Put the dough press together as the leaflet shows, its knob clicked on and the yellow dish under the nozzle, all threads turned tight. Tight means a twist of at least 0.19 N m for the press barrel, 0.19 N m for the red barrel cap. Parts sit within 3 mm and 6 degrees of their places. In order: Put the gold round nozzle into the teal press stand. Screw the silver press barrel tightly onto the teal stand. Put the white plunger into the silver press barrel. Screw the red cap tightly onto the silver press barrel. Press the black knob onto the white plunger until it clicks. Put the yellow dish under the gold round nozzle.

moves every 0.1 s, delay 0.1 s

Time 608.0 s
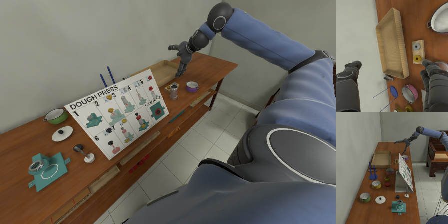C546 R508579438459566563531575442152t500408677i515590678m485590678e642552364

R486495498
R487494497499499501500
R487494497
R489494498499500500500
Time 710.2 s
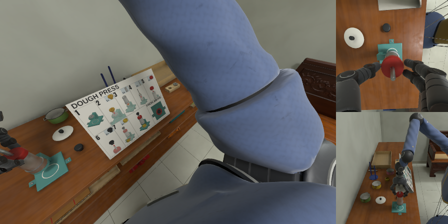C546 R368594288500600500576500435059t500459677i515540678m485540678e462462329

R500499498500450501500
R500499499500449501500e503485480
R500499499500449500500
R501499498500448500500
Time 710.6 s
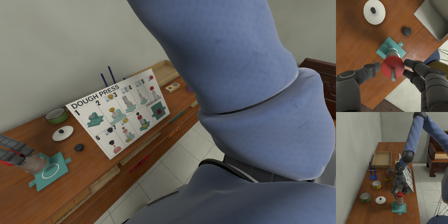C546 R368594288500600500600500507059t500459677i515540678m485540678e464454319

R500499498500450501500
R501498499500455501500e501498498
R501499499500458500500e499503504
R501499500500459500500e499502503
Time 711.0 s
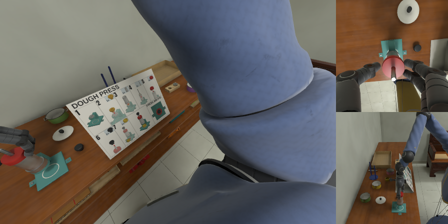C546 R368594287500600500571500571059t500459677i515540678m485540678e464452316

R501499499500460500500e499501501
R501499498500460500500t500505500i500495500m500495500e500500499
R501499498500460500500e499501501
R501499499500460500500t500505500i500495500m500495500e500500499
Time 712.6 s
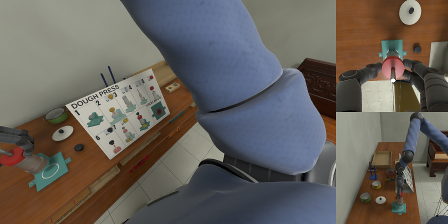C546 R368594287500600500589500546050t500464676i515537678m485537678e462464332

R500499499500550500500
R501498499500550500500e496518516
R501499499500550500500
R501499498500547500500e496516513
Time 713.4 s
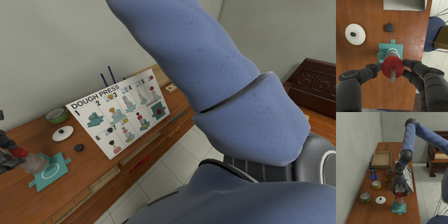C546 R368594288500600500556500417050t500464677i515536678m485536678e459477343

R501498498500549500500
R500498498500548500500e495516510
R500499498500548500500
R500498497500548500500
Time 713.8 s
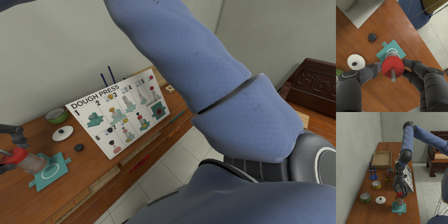C546 R369594288500600500495500400050t500464677i515536678m485536678e458483346

R500498497500548500500e496515507
R500499497500548500500
R500498498500547500500
R499498498500544500500e500500499
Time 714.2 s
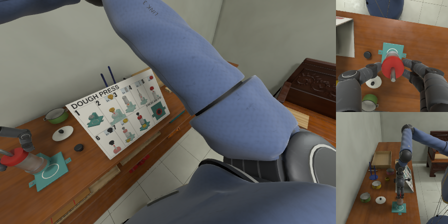C546 R369594288500600500423500436050t500464677i515536678m485536678e456492351

R499498498500544500500e501492495
R499498497500546500500
R499498498500547500500e497511505
R499498498500545500500e498505502
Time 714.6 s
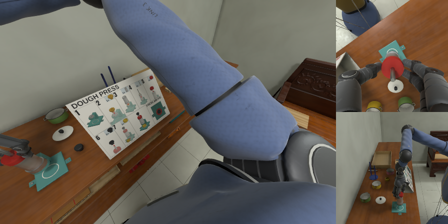C546 R369594288500600500400500491050t500463677i515535678m485536678e455491351

R499498498500543500500e499502501
R499498498500532500500
R500499500501515500500
hold
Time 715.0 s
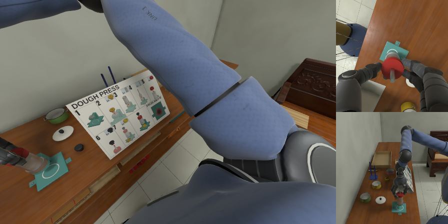C546 R369595287500600499409501541049t500464677i515533678m485536678e455493351

hold
R500499500500503500500t500515496i500492498m500488497
Rt500504499i500498499m500497499
Rt500499500i500501500m500501500
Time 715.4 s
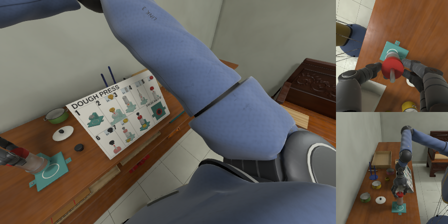C546 R369595287501600500409501541049t500463677i515534678m485537678e454493351

Rt500498500i500502500m500502500
Rt500497500i500503500m500503500
Rt500496500i500505500m500505500
Ri500506500m500503500
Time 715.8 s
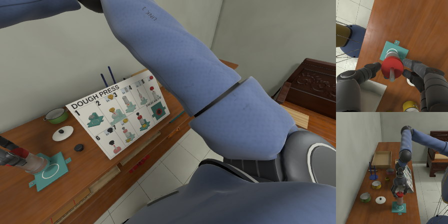C546 R369595287500600500410501543057t500460677i515538678m485540678e455493351

Ri500504500
Ri500502500
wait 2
R501490499e506485495
R501479499500500501500e513468489
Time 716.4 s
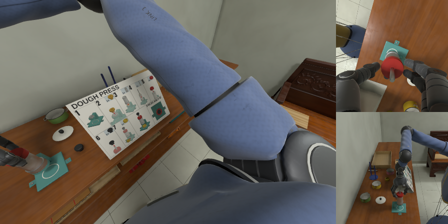C546 R369594287501600500410501544061t500458677i515541678m485541678e455491350

R502468499502498505500e522455487
R503463500504495509500e529457493
R507462505504495511500t500505499i500496499m500496499e533469505
R511468510503495511500t500502500i500497500m500497500e536481515
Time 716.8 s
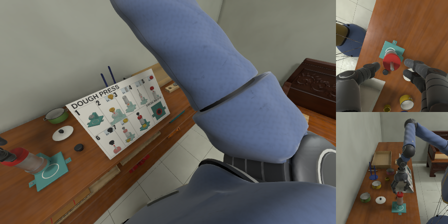C546 R369580288491600504409490539061t500458677i515541678m485541678e467473347

R517485517503495510500t500507499i500494499m500494499e535493524
R522504522503494508500t500500501i500500501m500500501e533504530
R525516526503494507500t500499500e533510534
R526522527503494506500e532513533
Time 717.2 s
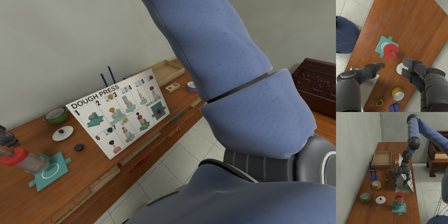C546 R377577296477597507408476531053t500462676i515537678m485538678e482472358

R522527524503494502500e521515525
R517533518503494498500e506517516
R510540513504495493500e489517505
R505546509506495490500e474516495
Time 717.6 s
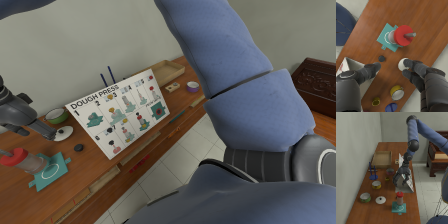C546 R385590306474596509406473521057t500460676i515539678m485539679e485479365

R501549506507494487500e462516487
R501546504507494486500e457515481
R500540502507496487500e458513477
R500533501507497489500e462503470
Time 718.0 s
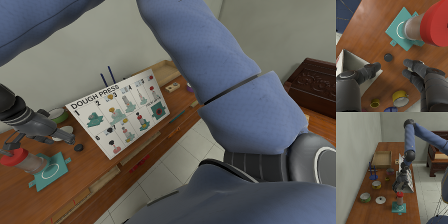C546 R387611310492598517401490511057t500460676i515539678m485539679e468485358

R500521500506498492500e473494471
R500511499504499495500e484492479
R500504499e493496490
Re499499498
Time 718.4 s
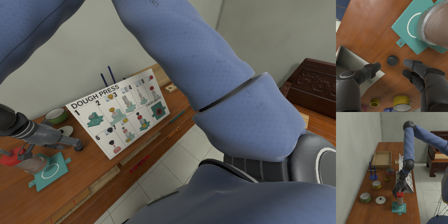C546 R388620311502597523400500508057t500460676i515539678m485539679e461483349

R500499500
hold
R500501499t500504500i500495499m500495499
R501508500m500494499
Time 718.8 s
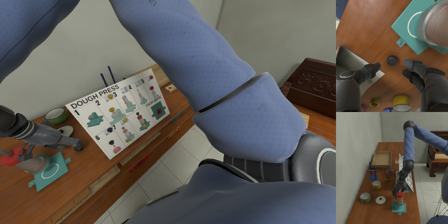C546 R387620311502597523400500508057t500460676i515539678m485539679e460482348

R501516502t500505501i500495500m500494500
R501521504t500501500i500500501m500499500
R501521504t500508498i500494499m500495499
R500516503t500502500i500498500m500499500e496510504
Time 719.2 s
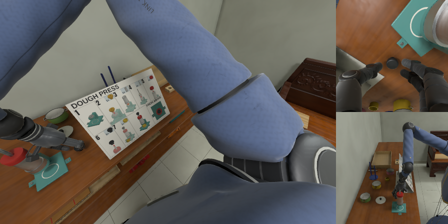C546 R388628312502597523400500509047t500464677i515535678m485533678e458488350

R500509501t500507499i500494499m500495499
R501503499t500498501i500501501m500501501
Ri500501500
hold
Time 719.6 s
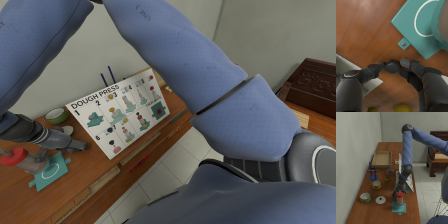C546 R388632313502597523400500508039t500469676i515530678m485530677e457489350

Rt500504500i500496500m500496500
Rm500495500
Rm500494500
Rt500504500i500495500m500495500
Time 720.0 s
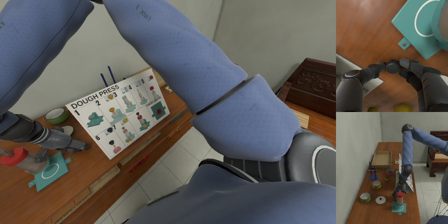C546 R388632313502597523400500508034t500471676i515528678m485528678e457489351

Rt500504500i500495500m500495500
Rt500504500i500495500m500495500
Rt500499500i500500499m500498500
Rt500512496i500491497m500491497
Rt500524490i500482493m500482493
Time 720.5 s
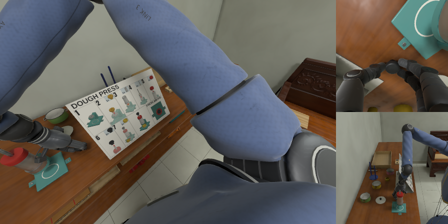C546 R388631313502597523400500508030t500473677i515525678m485524679e457489350

Rt500534484i500475490m500475489
Rt500532485
Ri500475491m500475490
hold
hold
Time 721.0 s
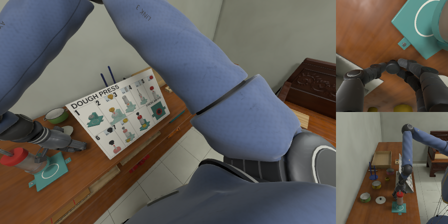C546 R388632313502597523400500508025t500476675i515524677m485523678e457489351

R500491499500498500500
R499480500500496500500
R495468502500491500500
R490460504500486500500e516474495
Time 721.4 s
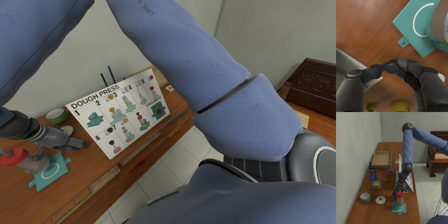C546 R387624314500597523400500501025t500476676i515524677m485523678e460484350

R481458506500484500500e515473492
R473459509500483500500e511477491
R467464512500482500500
R464468513500482500500
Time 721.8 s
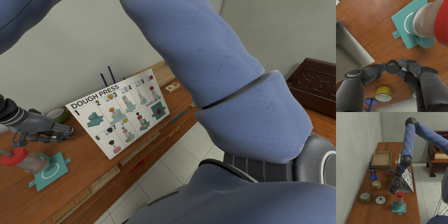C546 R375607318494597522403500475025t500476676i515524677m485523678e465474346

R461472514501482500500
R459474515501482500500e495493488
R459474513500482501500e494494487
R460473511500482501500e494495487
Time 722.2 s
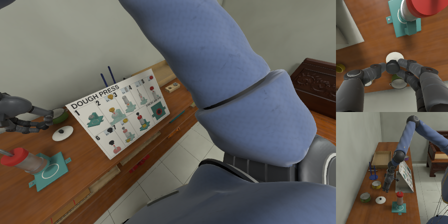C546 R360597324490597520412501453025t500476676i515524677m485523678e464471342

R464469504501482501500e494493485
R471464495501482501500e497488484
R487462482500482501500e506483487
R503464472500482501500e514479490
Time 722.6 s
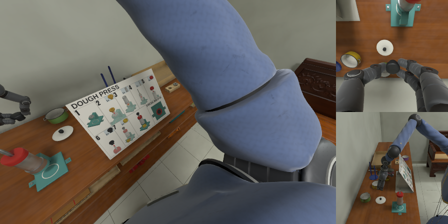C546 R346581323484597516431500428025t500476676i515524677m485523678e464464333

R516468466500482501500
R523472463500482500500
R527477463500482500500
R528481462500482500500e525482501
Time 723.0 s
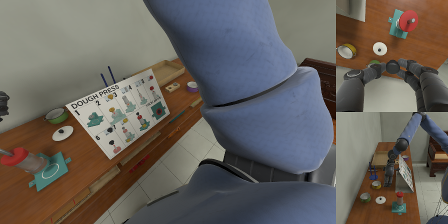C546 R354568307479597512453500412025t500476676i515524677m485523678e474454332

R529485461499483500500e523484500
R529490461499483499500e520488502
R525501468499484499500e512496505
R518511476499487499500
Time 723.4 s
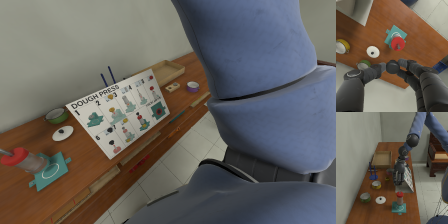C546 R365564293477597507475500403025t500476676i515524677m485523678e481448331

R510515487499492499500
R504512494500495499500
hold
R500501498
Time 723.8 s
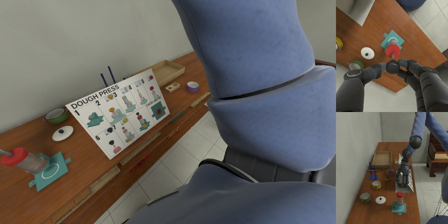C546 R369570288477597504486501401025t500476676i515524677m485523678e482449333

R500499498499500500500
hold
R500500500
R500503499
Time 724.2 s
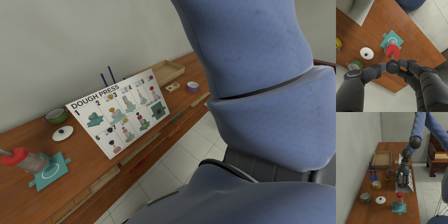C546 R369570288477597503486500401025t500476676i515524677m485523678e482450334

R500506498
R500509498
R500511499
R501510499
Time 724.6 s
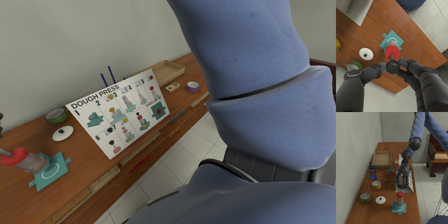C546 R369574288477597503486500401025t500476676i515524677m485523678e480452335

R501508499
R500505499
R500504498
R500504498e498500499
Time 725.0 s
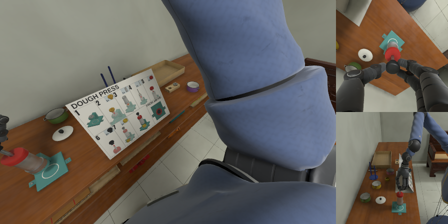C546 R369577288477597503486500401025t500476676i515524677m485523678e479453336

R500504499e498500499
R500502499e498502501
R500501499e499503502
Re499502502
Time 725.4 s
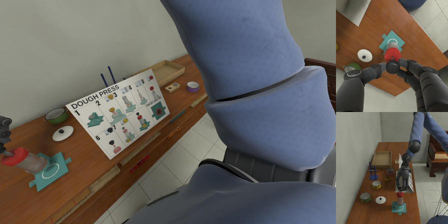C546 R369579288477597503486500401025t500476676i515524677m485523678e479453336

hold
hold
hold
R500502498
R500505499
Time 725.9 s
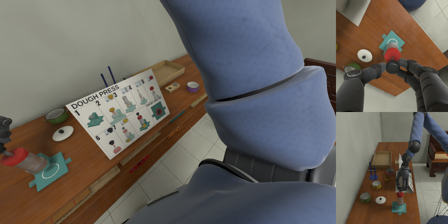C546 R369579288477597503486500401025t500476676i515524677m485523678e479453336

R500506499
R500507499
R500510498
R500513498
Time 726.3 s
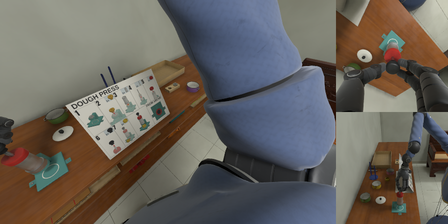C546 R369580288476597503486500401025t500476675i515524677m485523677e477454337

R500514499
R500515499
hold
hold
R500507498
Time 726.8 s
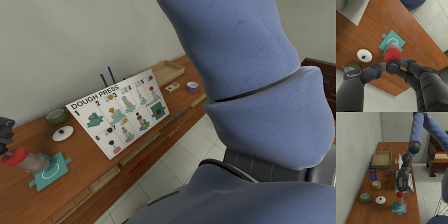C546 R368581289476597503486500401025t500476675i515524677m485523677e477455337

R500499498
R500491498
R500482498e507492495
R501476498
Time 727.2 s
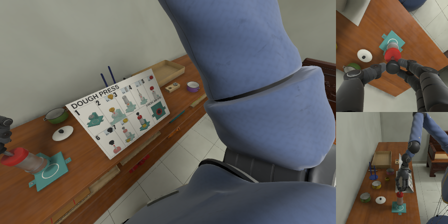C546 R369577288477597503486500401025t500476675i515524678m485523677e480453335

R501478497
R500485499
R500491499
R499495499
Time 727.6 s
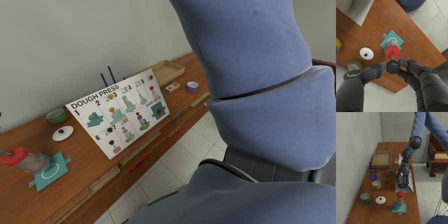C546 R369570288477597503486500401025t500476675i515524678m485523677e482450334

hold
hold
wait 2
R501502499
R500504499
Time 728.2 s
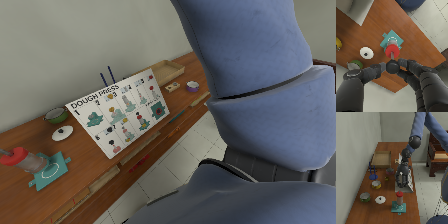C546 R369570288477597503486500401025t500476675i515524678m485523677e482450334

R500507499
R500508498
R500510498
R500512498e495504501
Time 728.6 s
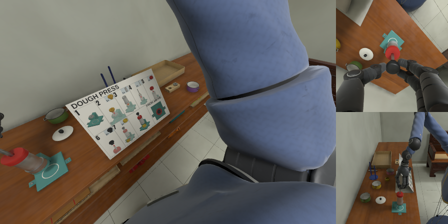C546 R369574288477597503486500401025t500476675i515524678m485523677e480452335

R500512499e495504501
R500509499
R500507499
R500506499
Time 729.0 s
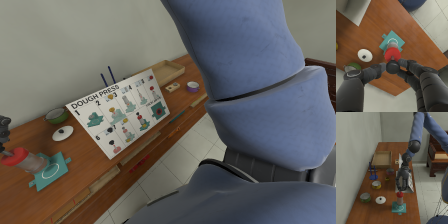C546 R369579288477597503486500401025t500476675i515524678m485523677e478453336

R500504499
R500502498
hold
hold
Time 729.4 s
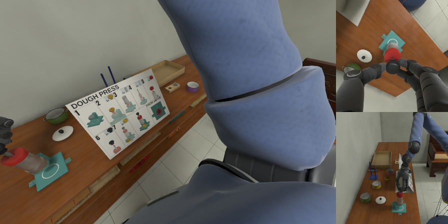C546 R369580288477597503486500401025t500476675i515524678m485523677e478454336

R500502499t500523491i500481493m500481493
Rt500508497i500493498m500493498
Rt500499500i500501500m500501500
Rt500498500i500502500m500502500
Rt500497500i500503500m500503500
Rt500496500i500504500m500504500
Rt500492501i500508500m500509500
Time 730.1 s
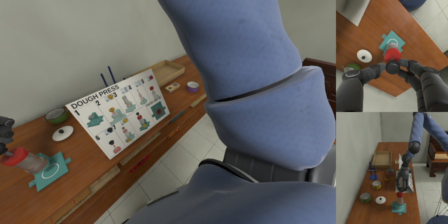C546 R369580288477597503486500401032t500472675i515527678m485526678e478454336

Rt500493501i500506500
Rt500496501m500505500
hold
hold
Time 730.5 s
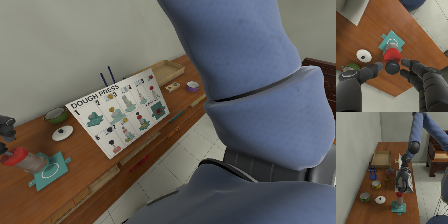C546 R369581288477597503486500401045t500466676i515533678m485533678e478454336

hold
R502490498
R504479499501499501500
R506470503500496502500
R506468510500493502500t500495500i500505500m500505500e527489507
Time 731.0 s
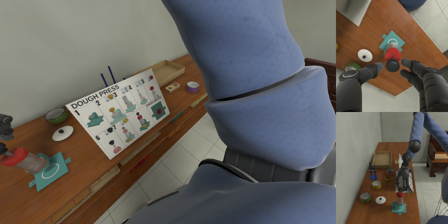C546 R370575288476597503488500401045t500466676i515533678m485533678e483451337

R505474526501491503500t500487500i500512500m500512500e529491510
R504484539504490503500i500512500
R503497548506490503500
R501506550508490503500e515502513
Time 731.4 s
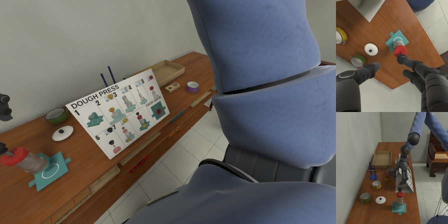C546 R372566299472596502500502400064t500456676i515542678m485542678e492448340

R500512549510490502500e509501508
R500515548510490501500e505503507
R501518548509490500500e503506509
R502519548508490499500e502508512
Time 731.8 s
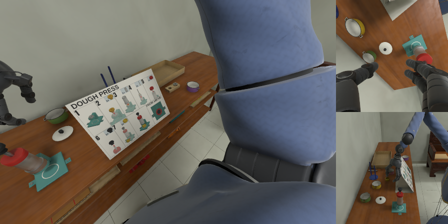C546 R372572324468594510517516403070t500453676i515545678m485545678e498450346

R505519548507490498500e503509513
R508519547507490498500e505509513
R512519546507490498500e507509513
R516520545507490497500e508509514
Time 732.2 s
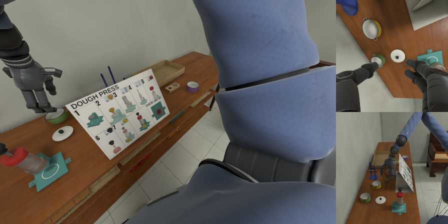C546 R374580343469594514531524408070t500453676i515545678m485545678e500452350

R519520543507490497500e510509514
R521520542506490497500e511508514
R525519540506490496500e516515522
R528519539506490496500e522524532
